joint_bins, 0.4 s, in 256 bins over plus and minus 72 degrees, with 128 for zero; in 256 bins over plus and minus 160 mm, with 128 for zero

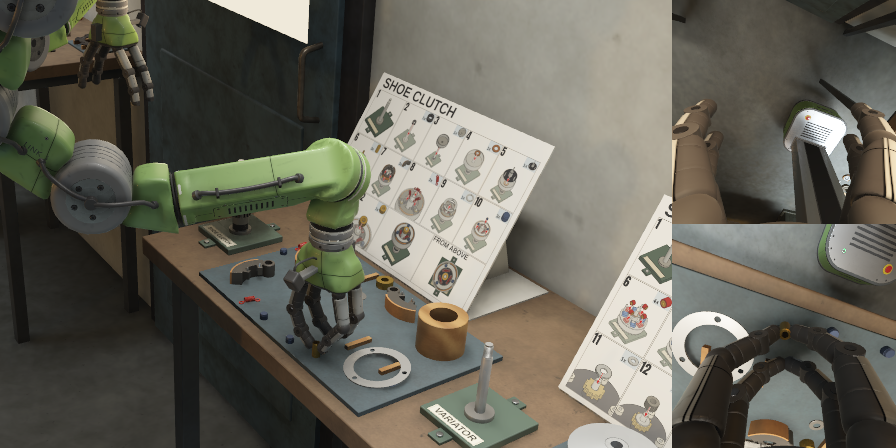R joints 25 -28 67 60 137 123 3, 411 -348 34, 0 0 -100, -34 94 0, 6, tips 18 -9 147, 18 13 147, -18 6 146, -18 -5 146. L joints 34 -11 78 46 61 -149 137, 442 438 168, 0 0 -100, 34 -94 0, 126, tips 18 74 147, 18 -74 147, -18 -74 147, -18 74 147. Torso joints 794. Base. Camera -272 -1279 762, 54 73 -43, 82 -57 5

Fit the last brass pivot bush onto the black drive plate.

117 119 140 131 122 138 113 0 128 128 128 128 128 128 128 128 128 128 128 128 128 128 128 128 128 128 128 255 128 128 128 128 128 128 128 128 128 128 128 128 128 128 128 128
